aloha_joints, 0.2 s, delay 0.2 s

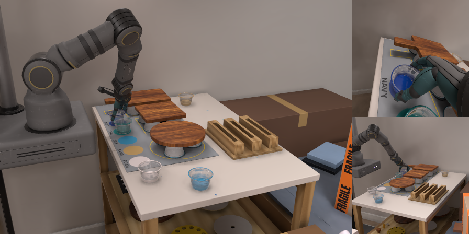R joints 10 58 46 120 -1 -8 -33, 326 321 41, -29 22 -93, 60 80 0, 63, tips 13 -1 104, 20 75 105, 5 73 104. Torso joints 590. Base. Camera 53 -1080 616, 33 86 -38, 94 -35 0
[0.168, 1.020, 0.800, 2.098, -0.016, -0.147, -0.579, 0.78, 0.013, -0.001, 0.104, 0.020, 0.075, 0.105, 0.005, 0.073, 0.104, 0.590, 0.000, 0.000, 0.000]

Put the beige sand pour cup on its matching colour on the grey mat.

[0.178, 0.986, 0.815, 2.110, -0.005, -0.129, -0.568, 1.00, 0.013, -0.010, 0.103, 0.020, 0.089, 0.104, 0.005, 0.090, 0.105, 0.590, 0.000, 0.000, 0.000]
